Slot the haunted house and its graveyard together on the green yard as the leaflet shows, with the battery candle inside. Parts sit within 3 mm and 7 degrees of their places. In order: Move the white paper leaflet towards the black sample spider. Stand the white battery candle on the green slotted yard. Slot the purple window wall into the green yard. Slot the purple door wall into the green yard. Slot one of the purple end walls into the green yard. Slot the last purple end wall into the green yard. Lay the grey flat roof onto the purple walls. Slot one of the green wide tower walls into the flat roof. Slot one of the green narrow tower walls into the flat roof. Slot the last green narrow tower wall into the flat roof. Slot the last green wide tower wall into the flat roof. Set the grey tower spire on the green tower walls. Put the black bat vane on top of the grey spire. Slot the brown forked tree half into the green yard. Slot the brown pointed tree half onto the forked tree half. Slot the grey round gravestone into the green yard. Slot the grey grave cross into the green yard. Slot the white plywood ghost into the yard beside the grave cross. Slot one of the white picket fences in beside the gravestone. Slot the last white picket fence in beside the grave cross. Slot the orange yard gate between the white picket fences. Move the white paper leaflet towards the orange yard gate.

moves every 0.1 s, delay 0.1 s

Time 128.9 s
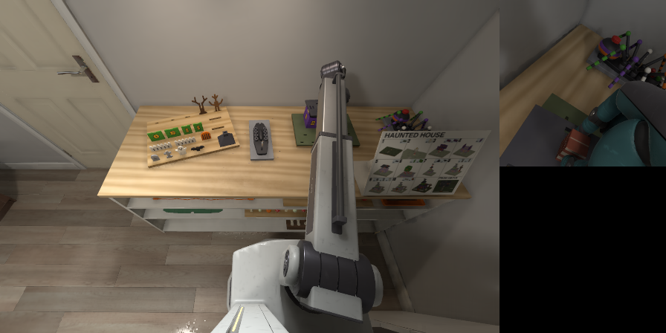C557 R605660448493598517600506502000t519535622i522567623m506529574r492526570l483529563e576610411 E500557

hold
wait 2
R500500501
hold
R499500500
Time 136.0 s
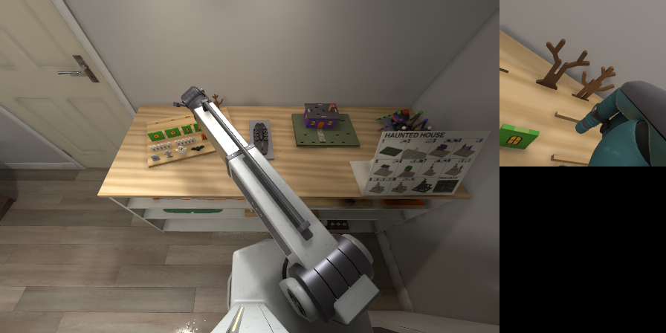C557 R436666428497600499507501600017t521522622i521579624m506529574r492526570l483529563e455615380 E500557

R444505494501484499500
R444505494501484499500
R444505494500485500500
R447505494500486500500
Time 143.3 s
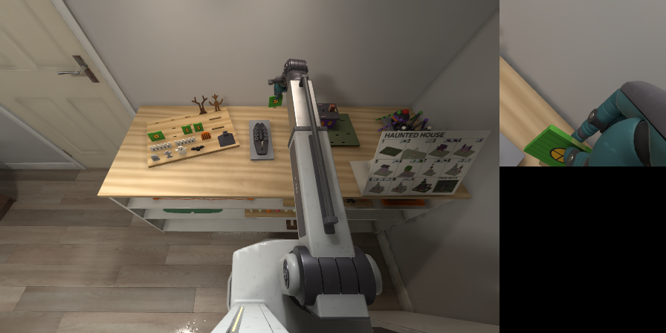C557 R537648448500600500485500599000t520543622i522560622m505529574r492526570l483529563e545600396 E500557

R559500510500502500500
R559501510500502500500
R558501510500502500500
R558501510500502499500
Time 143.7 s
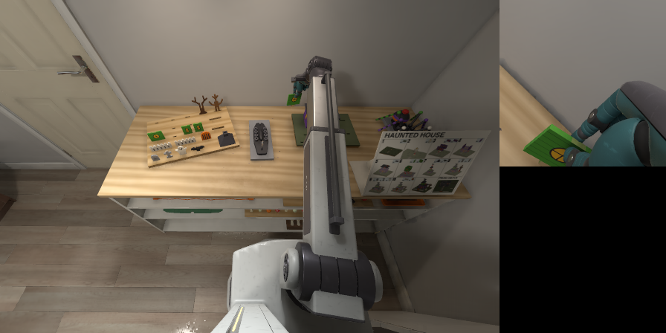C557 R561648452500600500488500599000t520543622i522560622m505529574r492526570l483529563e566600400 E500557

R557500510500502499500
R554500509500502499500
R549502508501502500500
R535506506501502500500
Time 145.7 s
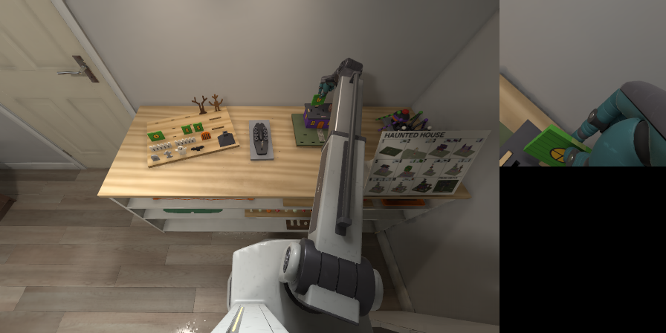C557 R589654456500600500494500600000t520543622i522560622m505529574r492526570l483529563e588604405 E500557

R500502500502505499500
R501502500502505499500
R501502500502505500500
R501501500502504500500
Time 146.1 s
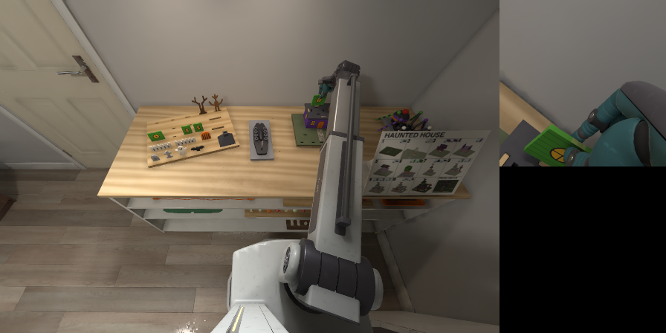C557 R589654456502600503501497600000t520543622i522560622m505529574r492526570l483529563e586606403 E500557

R501501500502504499500
R500502500502505499500
R500502500502505499500
R501501500501505499500
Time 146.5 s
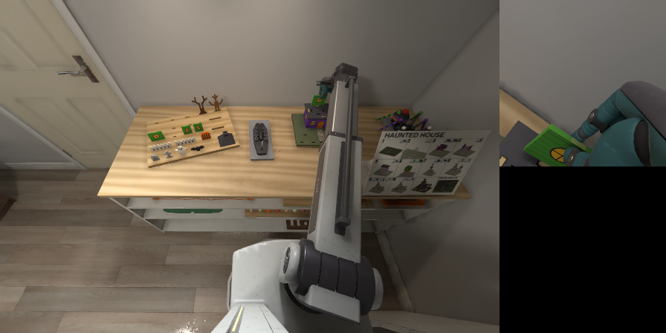C557 R590655456503600506507494600000t520543622i522560622m505529574r492526570l483529563e584607401 E500557

R501501500501504499500
R500502500501503500500
R500503500
R500505500
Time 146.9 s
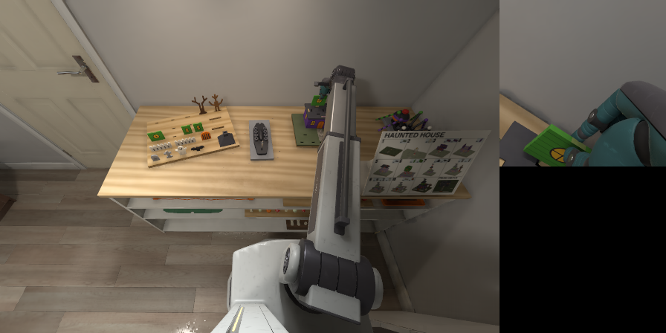C557 R590656456504600507512492599000t520543622i522560622m505529574r492526570l483529563e582608401 E500557

R500507500
R500508500
R501508501
hold
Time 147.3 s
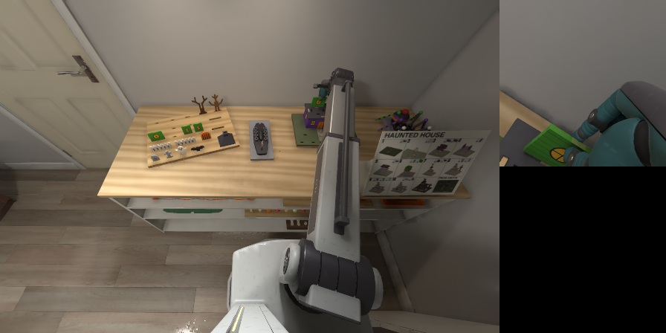C557 R590658456504600507512492599000t520543622i522560622m505529574r492526570l483529563e582611401 E500557

R500502500
hold
hold
Rt504490501i500505501
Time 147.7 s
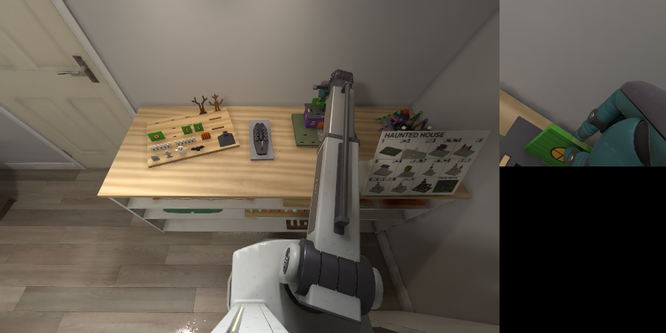C557 R590659456504600507512492599000t520543622i522560622m505529574r492526570l483529563e582611401 E500557

Rt508486500
Rt510486500i499505501
Rt501487500i499505500
Rt495495500i500505500
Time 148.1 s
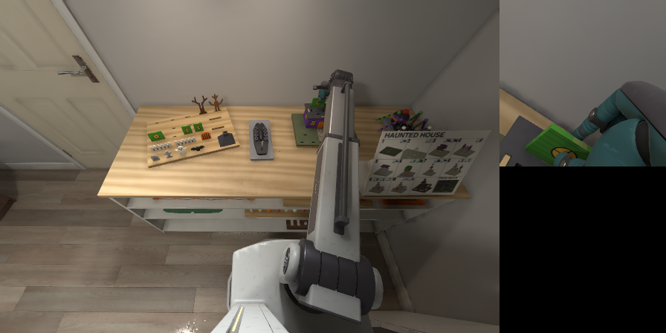C557 R590659456504600507512492599003t529529622i522566623m505529574r492526570l483529563e582611400 E500557

Rt493499500i500505500
Ri500505500
Ri500505500
Ri500501500
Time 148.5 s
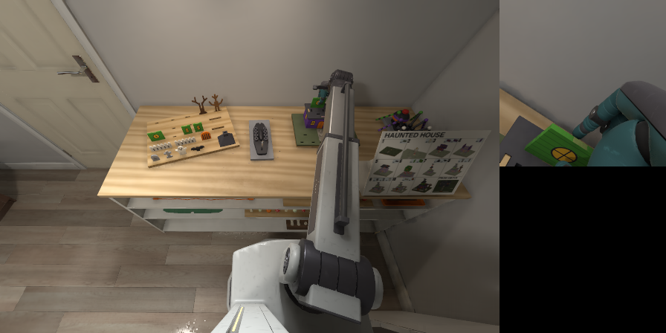C557 R590659456504600507512492599009t522526622i521572624m505529574r492526570l483529563e582611400 E500557

Ri500497499
hold
Ri500497499
R500498501
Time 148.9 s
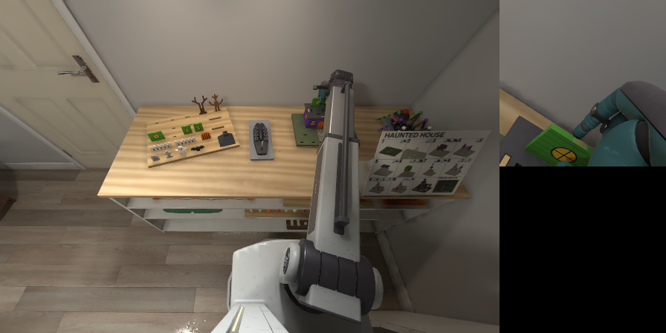C557 R590659456504600507512492599008t522527622i521570623m505529574r492526570l483529563e582611400 E500557

R500488500
R498478500
R484475498500499500500
R468480496499497500500
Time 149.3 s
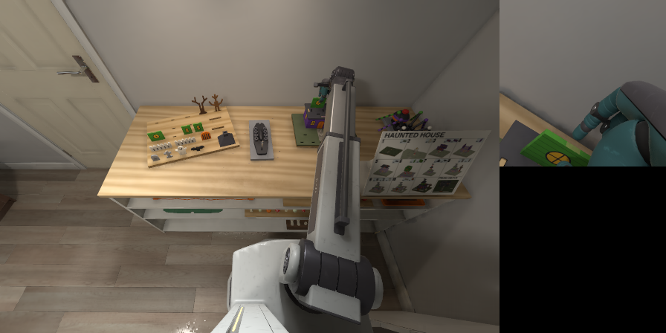C557 R589653456504600507512492599008t522527622i521569623m505529574r492526570l483529563e580605400 E500557

R454492494499496500500
R447502493499496500500
R444508492499496501500
R444508493499495501500
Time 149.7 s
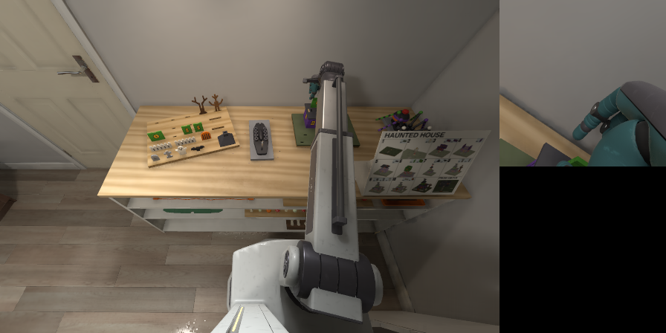C557 R570651453504600507507493600008t522527622i521569623m505529574r492526570l483529563e564604397 E500557

R444507493499495501500
R444507493499496501500
R444508493499496501500
R445508493499495501500
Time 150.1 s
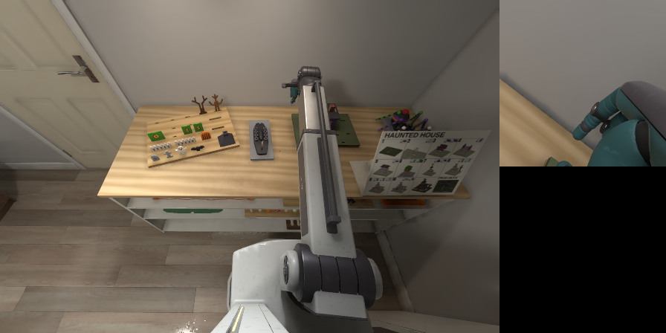C557 R546654450503600506501494600008t522527622i521569623m505529574r492526570l483529563e546606394 E500557

R444508492499495501500
R444508492499495501500
R444508493499496501500
R445507493499496501500
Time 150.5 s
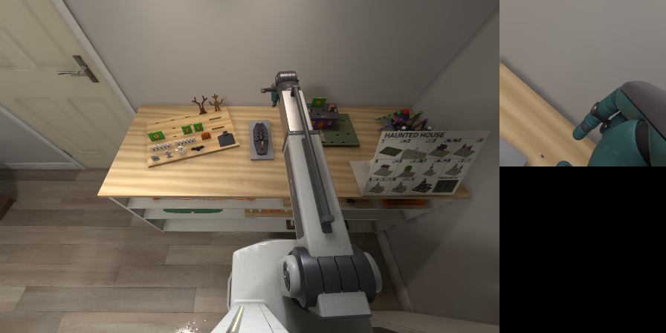C557 R523657447502600505494495600008t522527622i521569623m505529574r492526570l483529563e528609392 E500557

R444507493499495501500
R444507493499495501500
R445508493499496501500
R445508493499496501500
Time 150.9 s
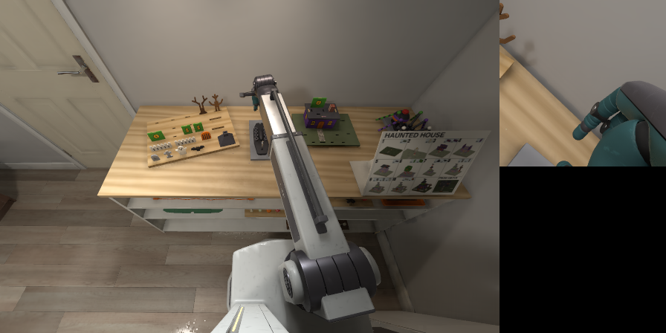C557 R499660443501600504488497599008t522527622i521569623m505529574r492526570l483529563e510611390 E500557

R445507493499495501500
R445507493499495501500
R445507492499496501500
R445507492499496501500
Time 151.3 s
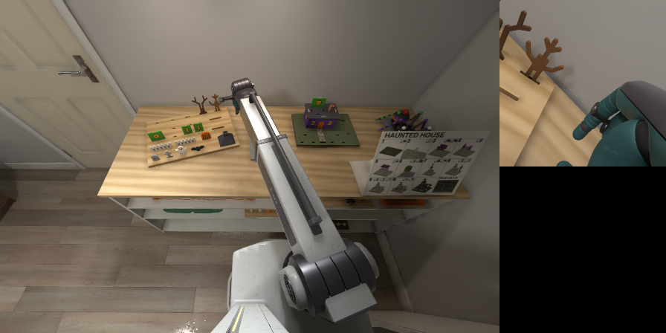C557 R476664440501600502482498598008t522527622i521569623m505529574r492526570l483529563e492613389 E500557

R444507493499495501500
R445507493499495501500
R445507493499496500500
R446507492499496500500
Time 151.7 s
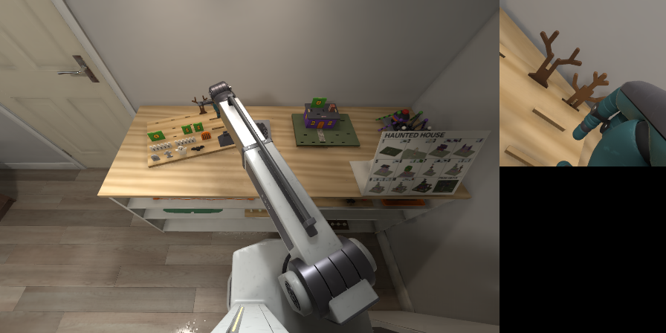C557 R453667437501600501476499597008t522527622i521569623m505529574r492526570l483529563e473616389 E500557

R448507493499496501500
R454507494500496501500
R468509496500497501500
R482512498
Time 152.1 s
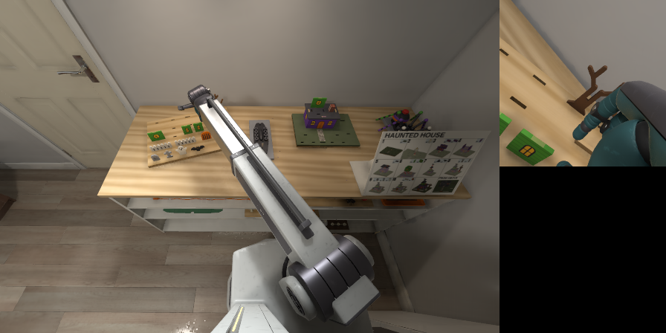C557 R432670434501600500471500596008t522527622i521569623m505529574r492526570l483529563e457618388 E500557

R494512499
R499509500
hold
R501501501
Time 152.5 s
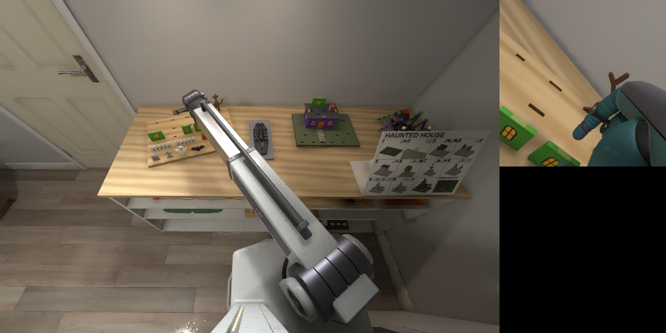C557 R429674433500600500470500595008t522527622i521569623m505529574r492526570l483529563e456622388 E500557

hold
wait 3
R502499501
hold
hold
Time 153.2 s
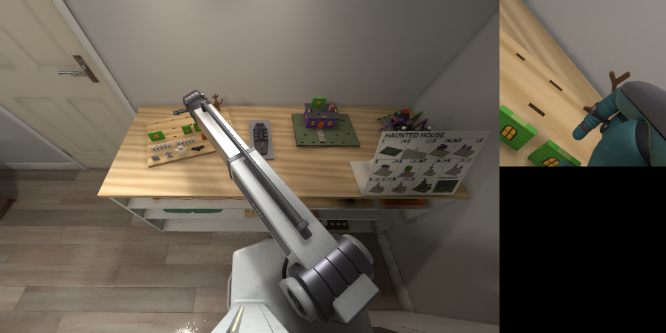C557 R429674433500600500470500595008t522527622i521569623m505529574r492526570l483529563e456622388 E500557

hold
R501507500500499500500
R501514500
R501517501
R501514501
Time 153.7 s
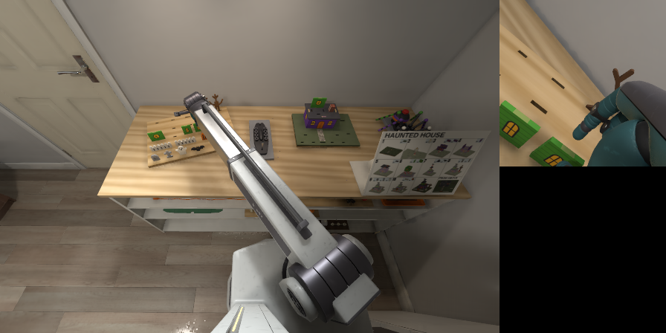C557 R429678433500600500469500595008t522527622i521569623m505529574r492526570l483529563e456626388 E500557

R501509500
hold
hold
hold
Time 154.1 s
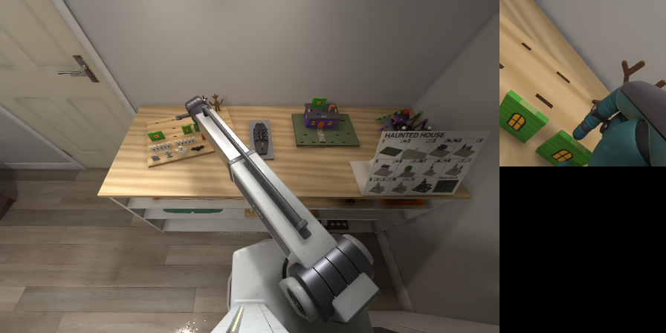C557 R429681433500600500469500595008t522527622i521569623m505529574r492526570l483529563e456628388 E500557

Rt499512500i500495500
hold
Rt499510500i500495500
Ri500495499
Ri500495499
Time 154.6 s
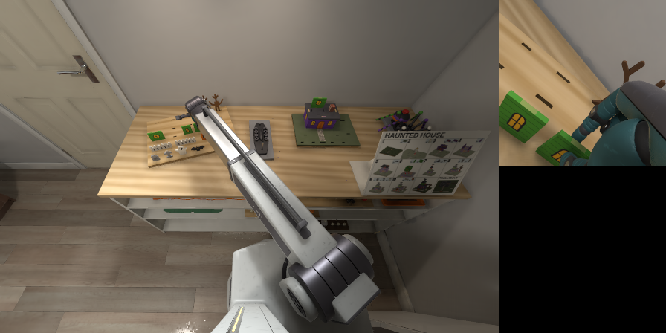C557 R429681433500600500469500595000t521538622i521564623m505529574r492526570l483529563e456628388 E500557

Ri500495499
Ri500495499
Ri500495499
Ri500495499
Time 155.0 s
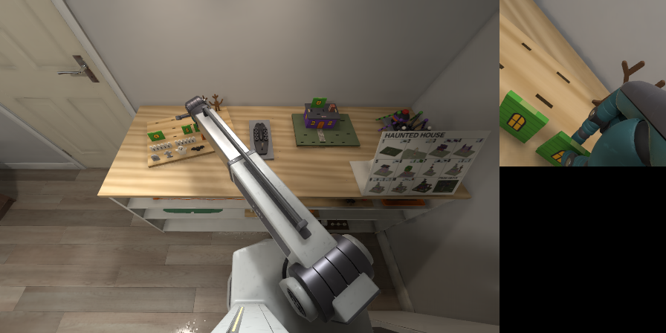C557 R429681433500600500469500595000t521538622i521558621m505529574r492526570l483529563e456628388 E500557

Rt501502500i499495499
Rt501503500
Rt501505499i499494498
R501499501t501506498i499490496
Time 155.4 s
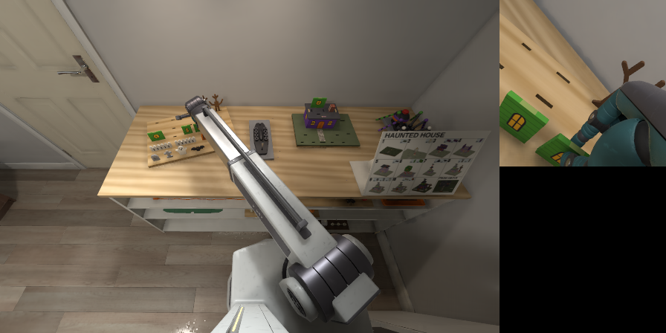C557 R429681433500600500469500595000t521538623i521555621m505529574r492526570l483529563e456628388 E500557

R501495501t502507497i500490496
R501490501
R502482500
R507476500500502500500
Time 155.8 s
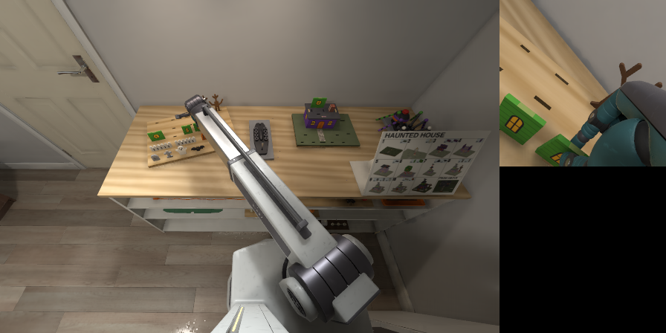C557 R429679433500600500469500595000t521537623i521553620m505529574r492526570l483529563e456626388 E500557

R524479502500508500500
R543485504499514500500
R553490504499518500500
R556491504500519500500
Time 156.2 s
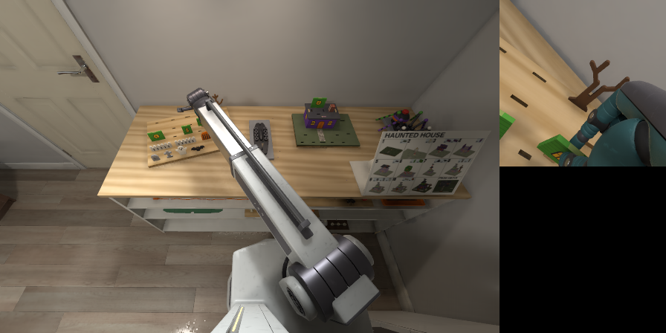C557 R441671434500600500483500598000t522537623i522553620m505529574r492526570l483529563e466618387 E500557

R556492504500519500500
R557492505500519500500
R557491505500520499500
R557491505500520499500
